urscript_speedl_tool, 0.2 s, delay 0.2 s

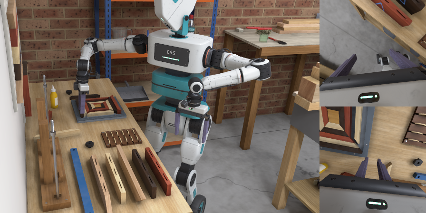R -386 859 1770, -6 100 -1, 37 1 -93, 35. L 192 819 1464, 0 100 0, -88 0 47, 128. Base. Camera 957, 2 42 91, 100 -6 0

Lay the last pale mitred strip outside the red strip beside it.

speedl(in_tool([-0.196, 0.140, 0.041, -0.03, -0.14, -0.07]), a=5) # right
rq_move(186) # right
speedl(in_tool([0.000, 0.000, 0.000, 0.00, 0.00, 0.00]), a=5) # left
rq_move(0) # left
set_base([0.000, 0.000, 0.00])
